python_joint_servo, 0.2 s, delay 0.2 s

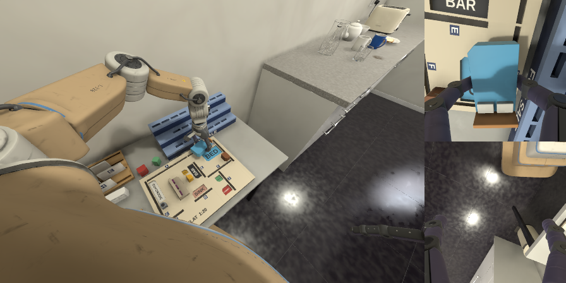R joints 128 49 -118 138 -74 17 85, 281 -302 280, 0 0 -100, 0 100 0, 126, tips 0 -74 146, 0 74 147. L joints 85 28 -114 73 -62 2 34, 440 290 76, 0 0 -100, 23 97 0, 49, tips 0 32 145, 0 -33 146. Torso joints 560. Base. Head 29 52. Camera 85 36 663, 54 30 -79, 48 -88 0
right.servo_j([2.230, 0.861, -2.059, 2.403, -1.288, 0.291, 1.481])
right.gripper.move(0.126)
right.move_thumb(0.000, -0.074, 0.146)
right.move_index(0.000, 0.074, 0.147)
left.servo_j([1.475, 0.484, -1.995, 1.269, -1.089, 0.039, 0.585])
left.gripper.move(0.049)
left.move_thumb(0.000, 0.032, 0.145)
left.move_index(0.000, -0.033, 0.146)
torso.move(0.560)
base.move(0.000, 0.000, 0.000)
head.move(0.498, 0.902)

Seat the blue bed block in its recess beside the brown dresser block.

right.servo_j([2.230, 0.862, -2.059, 2.404, -1.288, 0.291, 1.480])
left.servo_j([1.399, 0.273, -2.047, 0.985, -1.019, 0.123, 0.398])
left.gripper.move(0.034)
left.move_thumb(0.000, 0.004, 0.135)
left.move_index(0.000, 0.010, 0.128)
head.move(0.495, 0.903)
